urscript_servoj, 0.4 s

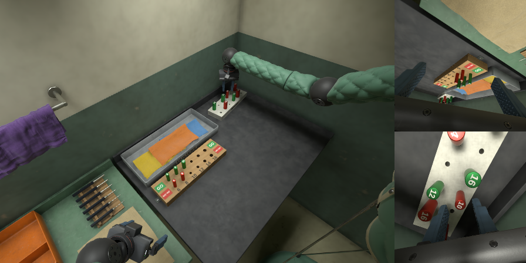R joints 41 22 -19 56 29 -92 47, 935 -435 98, 0 1 -100, 71 71 0, 40. L joints 50 81 -86 117 92 -32 -43, 568 395 186, 23 -53 -82, 92 40 0, 110. Torso joints 938. Base. Camera 291 411 854, 51 -45 -73, -70 -71 -4
servoj([0.7096, 0.3875, -0.3258, 0.9695, 0.5097, -1.6023, 0.8187]) # right
rq_move(162) # right
servoj([0.8719, 1.4059, -1.5032, 2.0442, 1.6057, -0.5546, -0.7419]) # left
rq_move(0) # left
set_torso([0.938])
set_base([0.000, 0.000, 0.0000])

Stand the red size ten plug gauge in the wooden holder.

servoj([0.7097, 0.3702, -0.3309, 0.9006, 0.4981, -1.5382, 0.7997]) # right
set_base([0.000, 0.000, -0.0002])
